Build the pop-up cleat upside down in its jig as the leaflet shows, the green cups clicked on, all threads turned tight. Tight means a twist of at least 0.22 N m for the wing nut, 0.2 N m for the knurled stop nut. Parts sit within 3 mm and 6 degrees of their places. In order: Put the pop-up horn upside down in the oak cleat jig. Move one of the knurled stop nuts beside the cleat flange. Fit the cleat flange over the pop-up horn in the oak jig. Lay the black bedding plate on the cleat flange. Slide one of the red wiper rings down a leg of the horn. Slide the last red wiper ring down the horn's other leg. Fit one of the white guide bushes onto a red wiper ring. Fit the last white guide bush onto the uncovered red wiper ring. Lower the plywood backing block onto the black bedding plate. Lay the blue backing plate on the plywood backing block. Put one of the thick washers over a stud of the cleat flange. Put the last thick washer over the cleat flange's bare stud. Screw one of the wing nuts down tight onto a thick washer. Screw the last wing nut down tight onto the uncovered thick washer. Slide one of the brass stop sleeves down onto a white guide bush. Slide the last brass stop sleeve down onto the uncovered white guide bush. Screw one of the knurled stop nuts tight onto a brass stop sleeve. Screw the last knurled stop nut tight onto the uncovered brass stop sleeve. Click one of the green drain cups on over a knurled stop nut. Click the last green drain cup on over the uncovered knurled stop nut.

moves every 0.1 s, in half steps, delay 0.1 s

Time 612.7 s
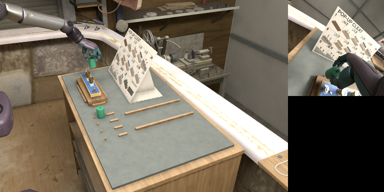C531 R427657609500600500599500517031t515523624i524569625m506569625r490541557l478542552e341573546

R484454380498546501500
R487480405498536501500r500502499
R491500437497524500500
hold
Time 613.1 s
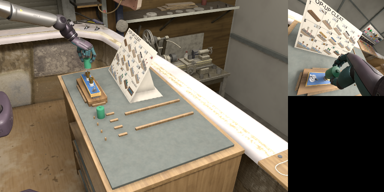C531 R424650591500600500600500493031t515523624i524569625m506569625r490543556l478542551e332566538

hold
hold
hold
hold
R498512497t501520494i498490497m500490496
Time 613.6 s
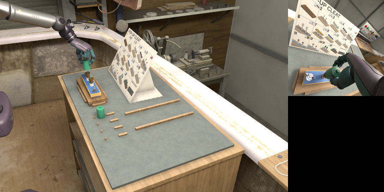C531 R424651588500600499599500490031t515523624i524569625m506569625r490543556l478542551e331566538

R499524496502500499500t502531489i498484495m500485494r500500501
R499532496t502533488m499484493
R500532497t503533488i498483495m499483493
R499528498
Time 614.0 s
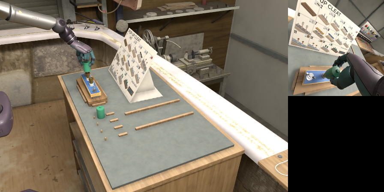C531 R424653588500600499599500490030t515524624i524569625m506569625r490543556l478542551e331567539

R499528498
R499526498
R499528496
R499532496
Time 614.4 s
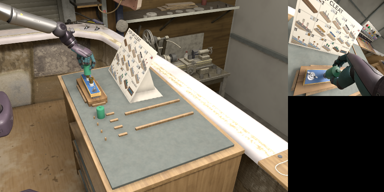C531 R424659589500600500599499490029t515524624i525568625m506569625r490543556l478542551e331568541

R499538496
R499536498
R499532498
R499524498
